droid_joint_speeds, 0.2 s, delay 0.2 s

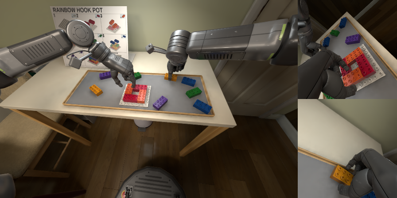R joints 128 16 -116 88 76 -68 88, 630 -52 850, 0 0 -100, 98 -21 0, 25, tips 15 19 124, 15 75 126, 6 44 74, -10 41 66, -21 39 60. L joints 115 51 -92 98 123 -68 -47, 509 151 881, 3 -1 -100, 1 100 -1, 24, tips 15 -20 124, 15 -74 125, 6 -44 72, -10 -41 63, -22 -39 56. Torso joints 137. Base. Head 6 39. Camera 197 10 1201, 60 8 -79, 11 -99 -3

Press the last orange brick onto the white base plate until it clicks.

[0.00, 0.00, 0.00, 0.00, 0.00, 0.00, 0.00, 0.74, 0.000, 0.000, 0.000, 0.000, 0.000, 0.000, 0.000, 0.000, 0.000, 0.000, 0.000, 0.000, 0.000, 0.000, 0.000, -0.08, 0.03, 0.00, -0.03, -0.02, 0.01, -0.08, 0.75, 0.000, 0.000, 0.000, 0.000, 0.000, 0.000, 0.001, 0.001, 0.005, 0.000, 0.000, 0.000, 0.000, 0.000, 0.000, 0.000, 0.000, 0.000, 0.00, 0.00, 0.00]
